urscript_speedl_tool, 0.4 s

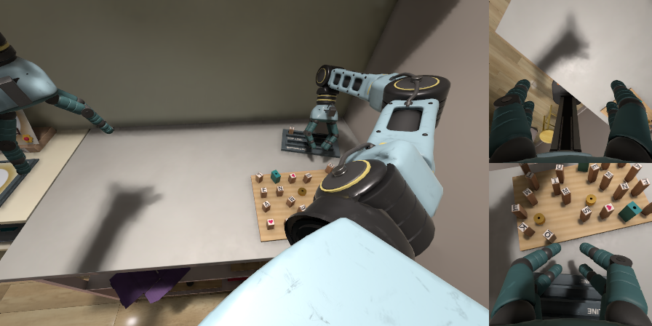R 261 471 489, -7 82 -56, -99 0 12, 26, tips 19 -21 131, 19 21 131, -19 21 131, -19 -21 131. L -320 234 254, 0 100 0, 68 0 74, 112, tips 19 66 131, 19 -66 131, -19 -66 131, -19 66 131. Base. Camera 1355, 0 76 65, 100 0 0

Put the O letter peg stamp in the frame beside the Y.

speedl(in_tool([0.045, -0.044, 0.032, 0.45, 0.05, -0.59]), a=5) # right
rq_move(196) # right
set_thumb([0.000, 0.000, 0.000]) # right
set_index([0.000, 0.000, 0.000]) # right
set_middle([0.000, 0.000, 0.000]) # right
set_ring([0.000, 0.000, 0.000]) # right
speedl(in_tool([0.000, 0.000, 0.000, 0.00, 0.00, 0.00]), a=5) # left
rq_move(0) # left
set_thumb([0.000, 0.000, 0.000]) # left
set_index([0.000, 0.000, 0.000]) # left
set_middle([0.000, 0.000, 0.000]) # left
set_ring([0.000, 0.000, 0.000]) # left
set_base([0.000, 0.000, 0.000])
